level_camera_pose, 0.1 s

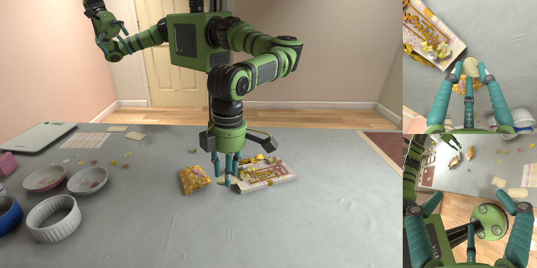R -299 110 851, 53 63 -57, -83 23 -51, 102. L 47 353 404, 1 100 -1, 2 -1 -100, 34. Camera 412, -2 50 86, 100 4 0
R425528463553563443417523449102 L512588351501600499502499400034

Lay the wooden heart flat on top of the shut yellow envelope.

R425528463553563442417522449102 L498589360500600500491500400027
